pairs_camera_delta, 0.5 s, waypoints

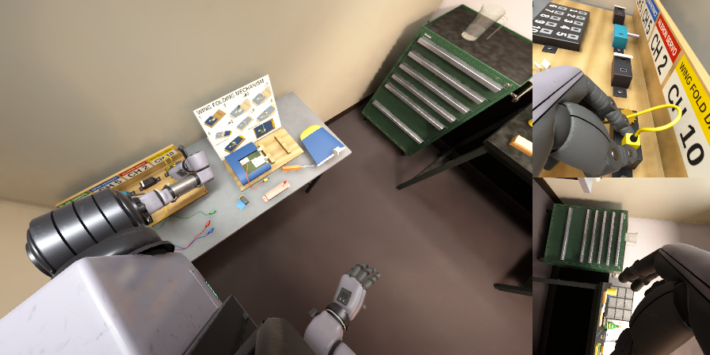R 317 355 579, 86 21 47, 14 -97 19, 96, tips 15 -12 123, 26 105 124, 5 106 125, -16 106 122, -40 102 103. L -462 -56 903, -48 -27 83, 66 -73 15, 0, tips 15 -36 125, 21 -56 126, 5 -45 63, -12 -43 56, -28 -40 51. Base. Head 46 69. Camera 873, 0 -36 -93

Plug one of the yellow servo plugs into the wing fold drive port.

R: position x=+1 y=+1 z=-1 rotation rx=+0.0 ry=+0.0 rz=+0.0 index index_x=+0 index_y=+0 index_z=+0 ring ring_x=+0 ring_y=+0 ring_z=+0 | L: position x=+2 y=+6 z=+10 rotation rx=-0.4 ry=+0.1 rz=-0.1 thumb thumb_x=+2 thumb_y=-19 thumb_z=-7 index index_x=-2 index_y=+19 index_z=-8 middle middle_x=+0 middle_y=-1 middle_z=-1 ring ring_x=+0 ring_y=+1 ring_z=+0 little little_x=+0 little_y=+1 little_z=+0 | base forward=+0 left=+0 turn_left=+0.0
